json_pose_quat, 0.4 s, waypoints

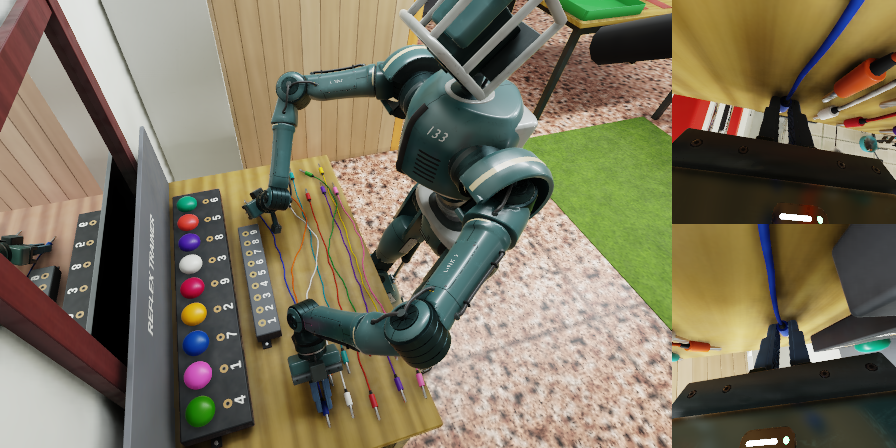R 511 -267 16, 34 -62 -71, 88 47 1, 13. L 449 373 16, -1 70 -71, -100 -2 0, 12. Base. Camera 511 611 930, -20 -61 -76, -96 29 2
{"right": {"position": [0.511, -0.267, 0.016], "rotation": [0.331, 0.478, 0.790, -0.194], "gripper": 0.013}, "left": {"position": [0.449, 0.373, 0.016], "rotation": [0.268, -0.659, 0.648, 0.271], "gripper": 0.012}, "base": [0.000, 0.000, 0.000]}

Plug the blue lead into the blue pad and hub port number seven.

{"right": {"position": [0.510, -0.267, 0.023], "rotation": [0.328, 0.479, 0.791, -0.191], "gripper": 0.001}, "left": {"position": [0.450, 0.373, 0.024], "rotation": [0.268, -0.659, 0.648, 0.270], "gripper": 0.000}}
